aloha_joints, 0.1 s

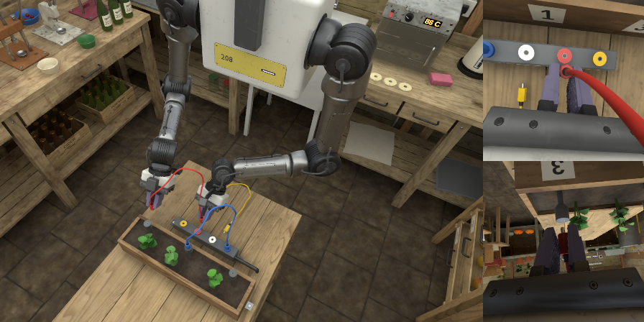R joints -11 15 -23 116 -4 -64 22, 396 -164 174, 61 7 -79, -12 99 0, 14. L joints -2 8 -56 97 -28 -65 57, 331 -20 101, 61 -7 -79, -12 -99 0, 14. Torso joints 593. Base. Camera 753 290 1085, -56 -25 -79, -45 89 4
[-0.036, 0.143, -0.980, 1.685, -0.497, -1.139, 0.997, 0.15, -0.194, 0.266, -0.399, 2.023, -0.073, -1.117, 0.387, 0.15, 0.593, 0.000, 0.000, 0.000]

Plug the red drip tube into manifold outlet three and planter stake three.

[-0.008, 0.126, -0.969, 1.633, -0.481, -1.113, 0.995, 0.00, -0.126, 0.253, -0.397, 1.958, -0.048, -1.117, 0.373, 0.00, 0.593, 0.000, 0.000, 0.000]
